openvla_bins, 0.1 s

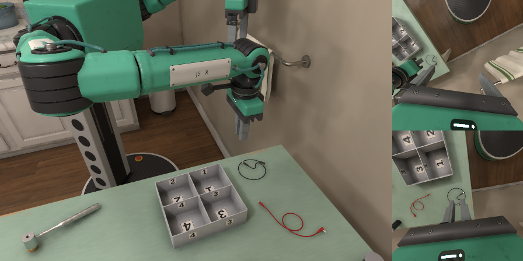R 120 6 701, 4 78 62, -28 -59 76, 14. L 118 -255 746, 5 78 62, 37 -59 72, 110. Camera 587, -5 -78 -62

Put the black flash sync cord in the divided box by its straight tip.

131 132 134 129 152 145 32 128 128 128 128 128 128 255
